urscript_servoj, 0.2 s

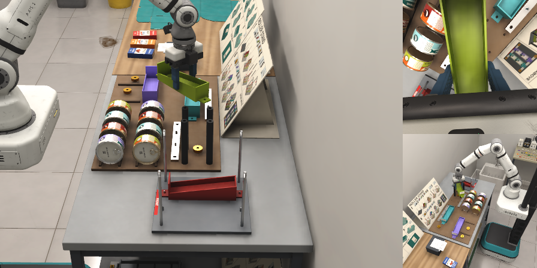R joints -17 30 102 1 48 66, 567 158 213, 0 1 -100, 76 65 0, 53. Torso joints 610. Base. Camera 616 -1439 1044, 0 84 -54, 100 0 1
servoj([-0.2998, 0.5241, 1.7861, 0.0105, 0.8331, 1.1570])
rq_move(133)
set_torso([0.610])
set_base([0.000, 0.000, 0.0000])

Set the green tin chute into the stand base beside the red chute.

servoj([-0.2037, 0.5053, 1.7950, -0.0018, 0.8462, 0.9466])
rq_move(142)
